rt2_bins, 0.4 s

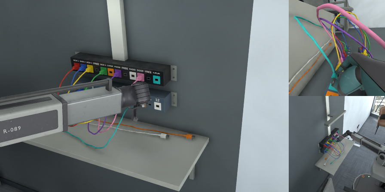R 773 -130 151, 74 9 -66, -8 100 5, 0, tips 17 40 121, 16 63 122, 7 33 70, -8 29 64, -17 31 57. Base. Camera -254 -810 820, 76 45 -46, 49 -87 -5

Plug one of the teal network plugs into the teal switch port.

0 134 128 128 129 129 131 255 127 128 128 128 128 128 128 128 128 128 128 128 128 128 128 128 128 128
